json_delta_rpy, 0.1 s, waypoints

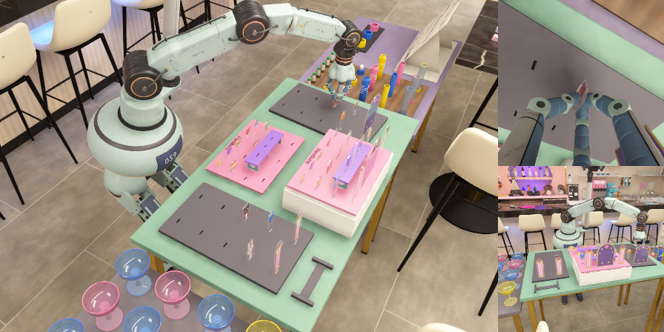R 465 462 53, 1 0 -100, 100 -10 1, 0, tips 0 -9 146, 5 4 146, -5 4 146. Base. Camera 859 -901 1019, -35 63 -69, 87 50 1

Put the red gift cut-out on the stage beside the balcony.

{"arm": {"position": {"x": 2.5, "y": -4.3, "z": 15.0}, "grip": 0.28, "thumb": {"thumb_x": 0.0, "thumb_y": 29.1, "thumb_z": -21.0}, "index": {"index_x": -33.0, "index_y": -20.0, "index_z": -33.0}, "middle": {"middle_x": 32.7, "middle_y": -20.8, "middle_z": -33.2}}, "base": {"forward": -0.4, "left": 0.4, "turn_left": 0.0}}
